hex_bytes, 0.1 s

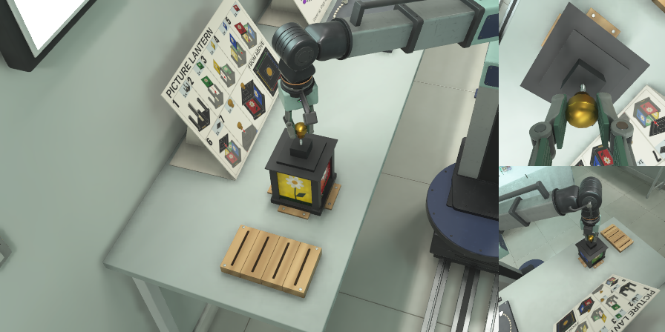R 6 966 916, 0 100 0, -97 0 -25, 28. Camera 1186, -8 76 64, 99 11 0

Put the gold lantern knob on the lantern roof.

7FC8018058057FB7F2CCF
